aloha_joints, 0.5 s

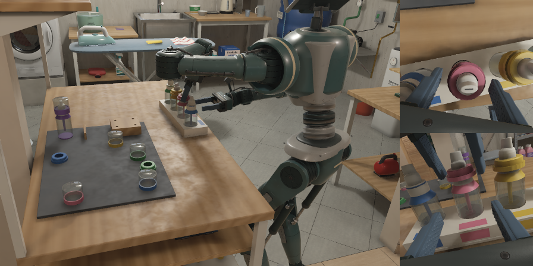R joints 39 19 -79 102 -18 -12 -119, 400 170 80, 38 92 -7, 92 -39 -1, 70. L joints 91 53 -92 121 -108 95 112, 430 241 130, 23 22 -95, 70 -71 0, 68. Torso joints 417. Base. Camera -602 1170 639, 64 -63 -44, -69 -72 3
[1.592, 0.929, -1.613, 2.119, -1.877, 1.666, 1.959, 0.62, 0.685, 0.334, -1.382, 1.783, -0.321, -0.206, -2.073, 0.64, 0.417, 0.000, 0.000, 0.000]

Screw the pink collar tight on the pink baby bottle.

[1.552, 0.939, -1.527, 1.972, -1.662, 1.668, 2.220, 0.62, 0.726, 0.203, -1.387, 1.637, -0.308, -0.194, -2.072, 0.64, 0.417, 0.000, 0.000, 0.000]
